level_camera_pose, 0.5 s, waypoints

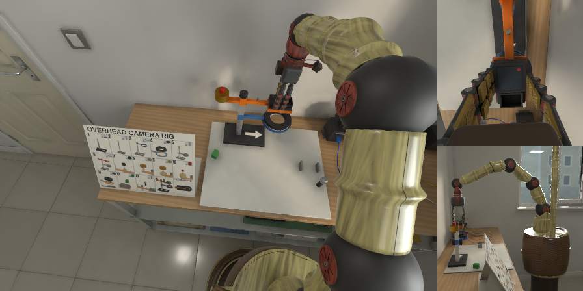R 235 626 584, -2 100 0, 10 0 99, 55. Camera 1730, 0 86 51, 100 0 0
R559657396498600500510500599055

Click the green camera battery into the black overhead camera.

R559657396497600500510500599073
